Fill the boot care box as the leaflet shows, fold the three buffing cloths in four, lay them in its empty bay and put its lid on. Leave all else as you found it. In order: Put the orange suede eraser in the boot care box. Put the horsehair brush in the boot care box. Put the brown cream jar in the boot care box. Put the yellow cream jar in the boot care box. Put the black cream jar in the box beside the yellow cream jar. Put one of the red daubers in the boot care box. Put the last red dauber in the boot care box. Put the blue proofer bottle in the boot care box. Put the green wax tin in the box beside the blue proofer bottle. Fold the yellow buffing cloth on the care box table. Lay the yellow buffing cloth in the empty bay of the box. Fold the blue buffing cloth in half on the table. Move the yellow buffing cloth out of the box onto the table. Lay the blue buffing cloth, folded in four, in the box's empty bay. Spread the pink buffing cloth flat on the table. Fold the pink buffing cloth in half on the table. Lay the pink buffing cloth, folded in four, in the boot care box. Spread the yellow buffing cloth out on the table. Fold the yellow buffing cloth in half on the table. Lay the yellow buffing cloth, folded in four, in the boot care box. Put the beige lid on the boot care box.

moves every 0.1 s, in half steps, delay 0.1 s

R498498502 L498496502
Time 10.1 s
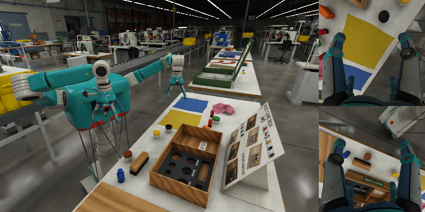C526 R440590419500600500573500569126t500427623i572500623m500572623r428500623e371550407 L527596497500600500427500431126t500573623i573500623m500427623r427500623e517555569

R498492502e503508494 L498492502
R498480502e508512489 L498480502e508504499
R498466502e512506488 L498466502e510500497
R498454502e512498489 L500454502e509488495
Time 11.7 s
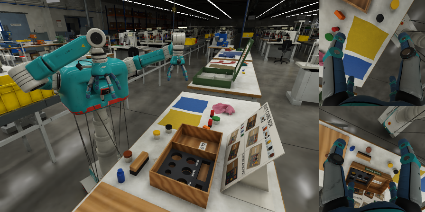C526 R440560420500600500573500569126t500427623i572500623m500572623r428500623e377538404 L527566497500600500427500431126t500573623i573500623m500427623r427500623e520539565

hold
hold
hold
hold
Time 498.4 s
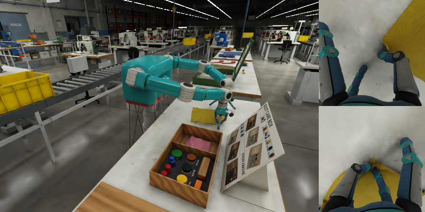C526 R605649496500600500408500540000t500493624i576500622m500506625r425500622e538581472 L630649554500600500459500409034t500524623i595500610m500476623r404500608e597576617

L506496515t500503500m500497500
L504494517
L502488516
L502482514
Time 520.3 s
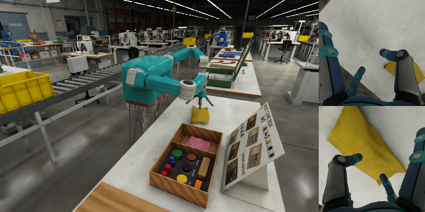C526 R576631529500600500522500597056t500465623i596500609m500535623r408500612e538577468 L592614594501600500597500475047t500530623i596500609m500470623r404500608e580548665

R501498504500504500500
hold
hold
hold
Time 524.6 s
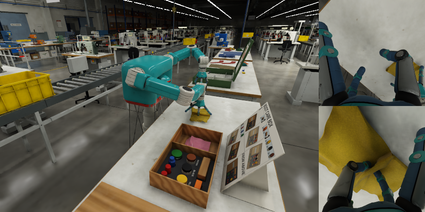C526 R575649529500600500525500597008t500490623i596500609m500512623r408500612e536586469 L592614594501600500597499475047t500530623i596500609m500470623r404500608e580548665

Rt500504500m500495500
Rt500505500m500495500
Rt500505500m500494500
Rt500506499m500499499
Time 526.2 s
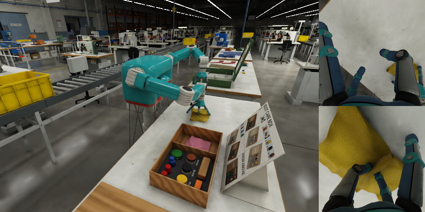C526 R575649529501600500525500597001t500494624i582500619m500508624r419500620e536586469 L592614594501600500597499475047t500530623i596500609m500470623r404500608e580548665

R498490498r501500500
R498480500i496500502r503500501
R498470502i498500501r504500502
R500464502r505500502
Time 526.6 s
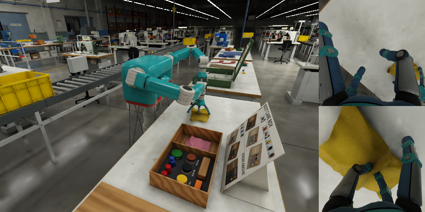C526 R575646529500600500525500597001t500494624i577500621m500508624r421500620e536584469 L592614594501600500597500475047t500530623i596500609m500470623r404500608e580548665

R500460500i499500500
R498458500
R498456500i499500500
R500456500i499500500
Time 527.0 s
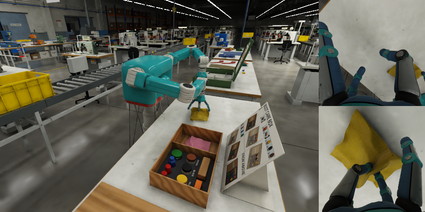C526 R575637529500600500525500597001t500494624i576500621m500508624r425500622e537580468 L592614594501600500597500475047t500530623i596500609m500470623r404500608e580548665

R500458500500500502500
R498458500
R498458498
R499460494
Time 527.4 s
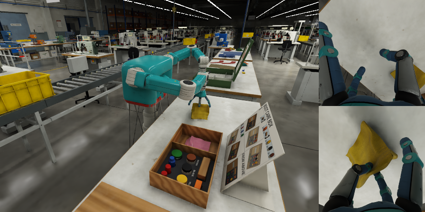C526 R575630529500600500525500597001t500494624i575500622m500508624r425500622e537576468 L592614594501600500597500475047t500530623i596500609m500470623r404500608e580548665

R500460488e500472488
R498460484500502500500
R497458477500506500500
R498458467500508500500
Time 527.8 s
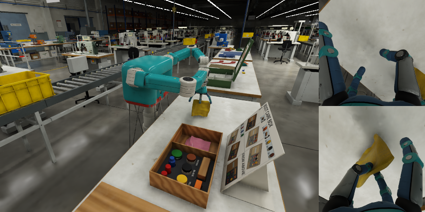C526 R575621526500600500526500596001t500494624i575500622m500508624r425500622e537571465 L592614594500600500597500475047t500530623i596500609m500470623r404500608e580548665

R500460460500508500500
R500464456500508500500
R499466451500508500500
R497472447500508500500
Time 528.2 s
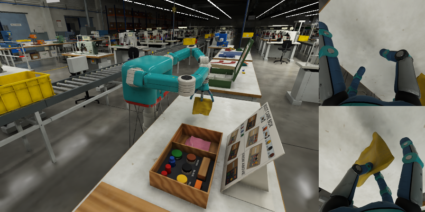C526 R575613515500600500533500594001t500494624i575500622m500508624r425500622e534566457 L592614594501600500597500475047t500530623i596500609m500470623r404500608e580548665

R496478445500508500500
R496486443498508500500
R494490443498506500500
R494494441500506500500
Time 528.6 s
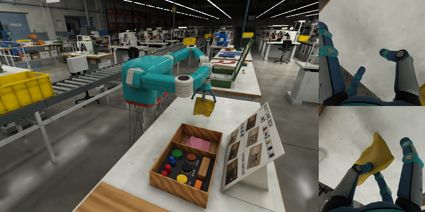C526 R574610503500600500538500592000t500494624i575500622m500508624r425500622e529565448 L592614594501600500597500475047t500530623i596500609m500470623r404500608e580548665

R494498441500506500500
R494500443500506500500
R493500447500506500500
R493500451
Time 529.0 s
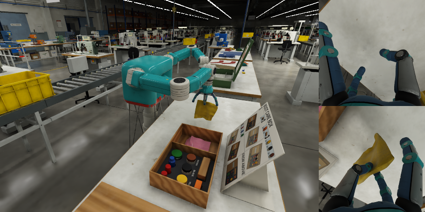C526 R573610490500600500543500591000t500494624i575500622m500508624r425500622e523566440 L592614594501600500597500475047t500530623i596500609m500470623r404500608e580548665

R494500457500504500500
R497500465
R498498473500502500500
R497496481498502500500
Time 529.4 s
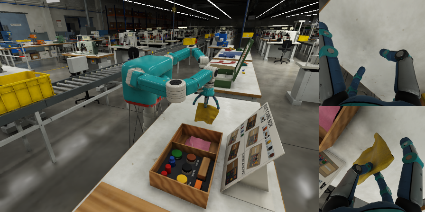C526 R573610482500600500544500590000t500494624i575500622m500508624r425500622e519566436 L592614594501600500597500475047t500530623i596500609m500470623r404500608e580548665

R496496487
R497498494500502500500
hold
hold
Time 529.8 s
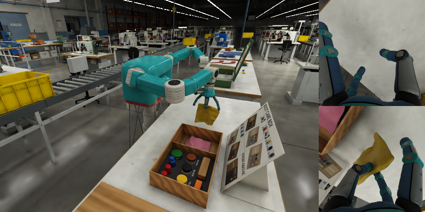C526 R572610481500600500545500589000t500494624i575500622m500508624r425500622e518566435 L592614594501600500597500475047t500530623i596500609m500470623r404500608e580548665

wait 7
R497498495
R494500487
R491502479e484496486
R490502472
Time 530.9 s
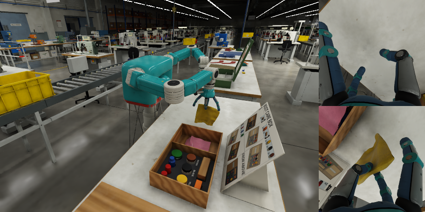C526 R572611479500600500545500589000t500494624i575500622m500508624r425500622e517566434 L592614594501600500597500475047t500530623i596500609m500470623r404500608e580548665

R487504466
R483508463
R483508461
R483508463
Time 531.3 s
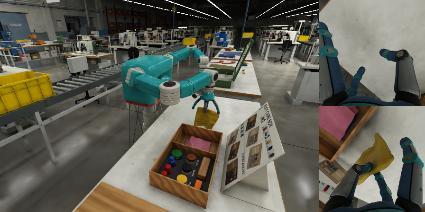C526 R568613470500600500545500589000t500494624i575500622m500508624r425500622e510566428 L592614594500600500597500475047t500530623i596500609m500470623r404500608e580548665

R483510465
R483512465
R483512465
R482512467
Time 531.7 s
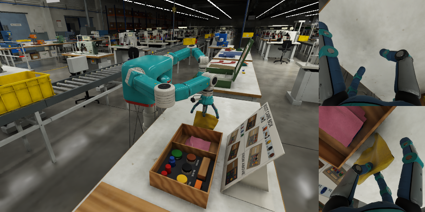C526 R565616462500600500545500589000t500494624i575500622m500508624r425500622e504568424 L592614594501600500597500475047t500530623i596500609m500470623r404500608e580548665

R482510467
R484510470
R486510472
R485510474
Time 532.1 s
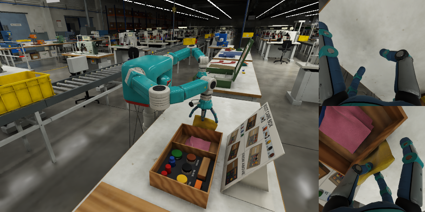C526 R562618456500600500545500589000t500494624i575500622m500508624r425500622e499568422 L592614594501600500597500475047t500530623i596500609m500470623r404500608e580548665

R483508475
R485506476
R485508474
R487508474
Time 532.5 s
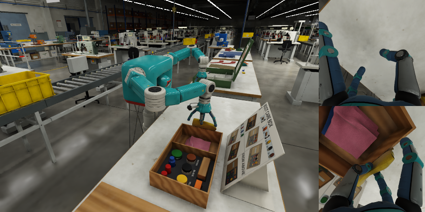C526 R558621450499600500545500589000t500494624i575500622m500508624r425500622e493569419 L592614594501600500597500475047t500530623i596500609m500470623r404500608e580548665

R487508476498498498500
R487508478
R487508478500500500500
R489506478
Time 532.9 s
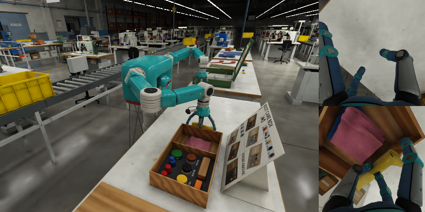C526 R556623445500600500545500590000t500494624i575500622m500508624r425500622e490569418 L592614594501600500597500475047t500530623i596500609m500470623r404500608e580548665

R489508478
R487508478
R487508480
R489506480
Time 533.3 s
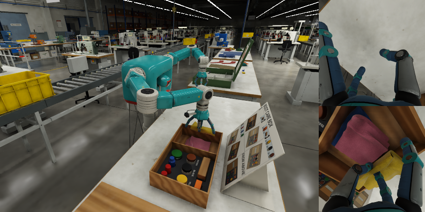C526 R554626441500600500545500589000t500494624i575500622m500508624r425500622e486570417 L592614594501600500597500475047t500530623i596500609m500470623r404500608e580548665

R489506480
R489506480
R489506480e488492496
R489506478
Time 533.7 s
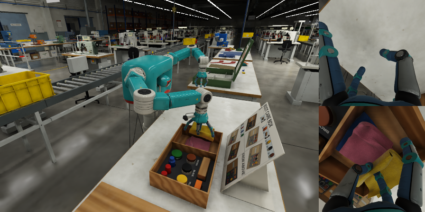C526 R551628436500600500545500589000t500494624i575500622m500508624r425500622e482569415 L592614594501600500597500475047t500530623i596500609m500470623r404500608e580548665

R491506481498500500500
R488506482496500501500
R488506482495500503500
R490506483494500503500
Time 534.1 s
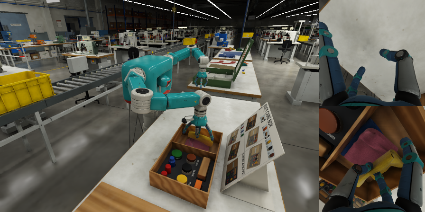C526 R549630431499600498545502589000t500494624i575500622m500508624r425500622e480569415 L592614594501600500597499475047t500530623i596500609m500470623r404500608e580548665

R490508484494500503500
R490508484494500503500
R490508484
R492508487496500501500
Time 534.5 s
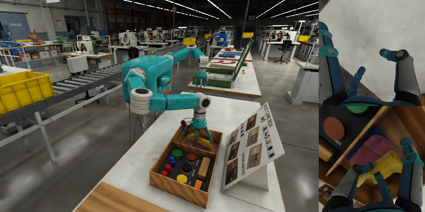C526 R547632428497600494545507589000t500494624i575500622m500508624r425500622e479569415 L592614594501600500597500475047t500530623i596500609m500470623r404500608e580548665

R493508489496500501500
R493508489496500501500
R493508489
R495506491498500502500
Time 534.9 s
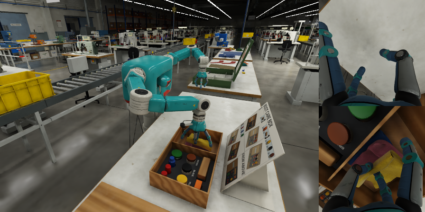C526 R546634425496600491545510589000t500494624i575500622m500508624r425500622e479570415 L592614594501600500597500475047t500530623i596500609m500470623r404500608e580548665

R497502495
hold
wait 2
R496496499500502498500t500513492i501500500m500480488r499500500
R494496499t500506495i507500497m500488492r493500497
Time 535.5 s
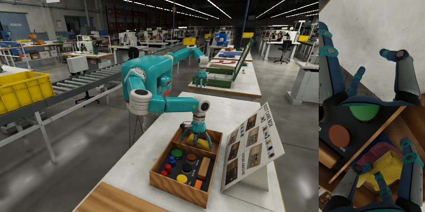C526 R546635424495599490545511589000t500494624i575500622m500508624r425500622e478570415 L592614594501600500597500475047t500530623i596500609m500470623r404500608e580548665

R494496497t500496498i515500491m500500497r488500494
R496496497t500491499i515500491m500507499r486500492
R498496498t500490500m500509500r489500493
R496496497i508500494r492500494
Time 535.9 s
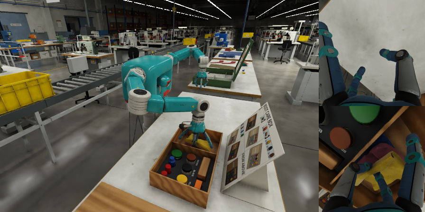C526 R545635424496599491545510589004t500491623i587500615m500508622r414500617e477570414 L592614594501600500597500475047t500530623i596500609m500470623r404500608e580548665

R497496495t500497500i505500495r495500496
Rm500501500r496500497
R498496498t500501500r497500497
R496496497t500499500m500501500
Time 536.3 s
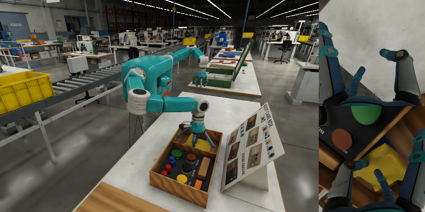C526 R545634423496599491545510589019t500484623i595500610m500516623r406500611e477569414 L592614594501600500597500475047t500530623i596500609m500470623r404500608e580548665

R497492495i500500501r497500497
R497486495t500499500
R497482495i501500500r497500497
R495482495r497500497
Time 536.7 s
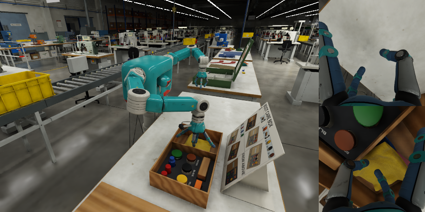C526 R544633422496599491545510589020t500483623i596500609m500517623r406500611e476568414 L592614594501600500597500475047t500530623i596500609m500470623r404500608e580548665

R495482495
R496482497t500496500m500504500
R498480500t500495500m500505500
R498478500t500496500
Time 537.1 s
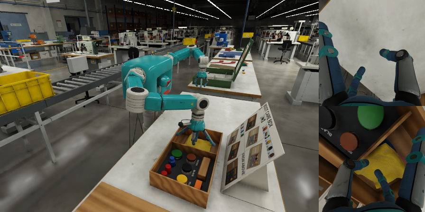C526 R543630421496599491545510589022t500482623i596500609m500517623r407500611e475567414 L592614594501600500597500475047t500530623i596500609m500470623r404500608e580548665

R498474502502500498500
R499468506504500499500
R499462510506500497500
R500458514506500497500
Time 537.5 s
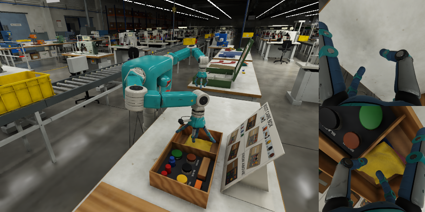C526 R544624422497600493545508589030t500478623i596500609m500522623r407500611e474564414 L592614594501600500597500475047t500530623i596500609m500470623r404500608e580548665

R502456516506500497500
R502456514506500497500
R501462510506500497500
R499470508
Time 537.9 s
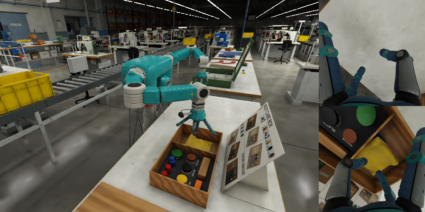C526 R544616425499600497546503589030t500478623i596500609m500522623r407500611e473562414 L592614594501600500597500475047t500530623i596500609m500470623r404500608e580548665

R499478508502500498500
R499484506
hold
hold
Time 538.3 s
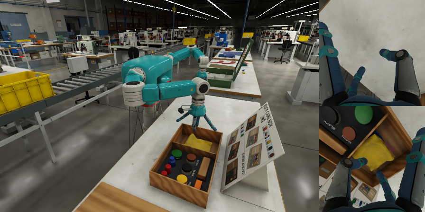C526 R544611426500600499546500589030t500478623i596500609m500522623r407500611e473560414 L592614594501600500597500475047t500530623i596500609m500470623r404500608e580548665

hold
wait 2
B499500504
B498500510
R498496502 B496500519
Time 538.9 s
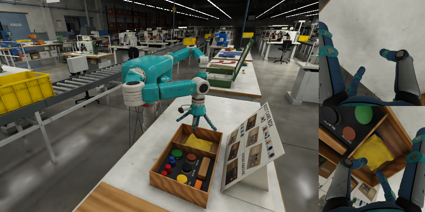C526 R544611426500600499545500589030t500478623i596500609m500522623r407500611e473560414 L592614594500600500597500475047t500530623i596500609m500470623r404500608e580548665

B494500527
R497496504 L497496504 B492501533
R500496502 B491502540
R502498500 L500498502 B490503547
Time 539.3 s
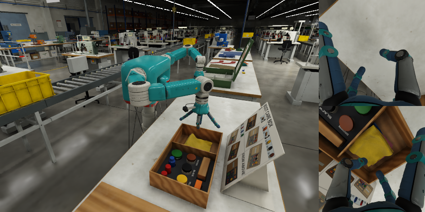C526 R552611432500600499538500592030t500478623i596500609m500522623r407500611e483560414 L585613604501600500599499483047t500530623i596500609m500470623r404500608e566548675

B488504555
B487505563
R498496502 B486506571
R502498502 L498498502 B484508580
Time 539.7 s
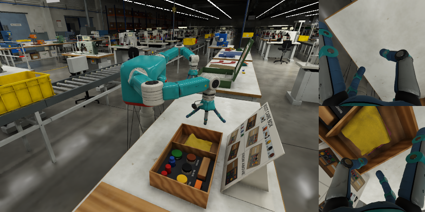C526 R563611443501600500525500597030t500478623i596500609m500522623r407500611e499560416 L573613618501600500600499497047t500530623i596500609m500470623r404500608e543548686

B484509588
B483510597
R502498502 B483511603
L500498502 B483513608
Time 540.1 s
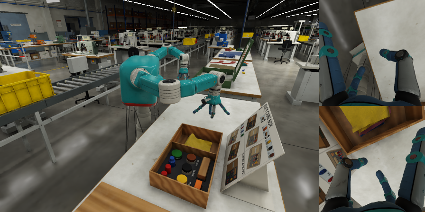C526 R576611462500600500506500600030t500478623i596500609m500522623r407500611e519560423 L552614635500600500599500516047t500530623i596500609m500470623r404500608e508548696

B484515610
B484516612
R500498500500498500500 B484518613
B484520612
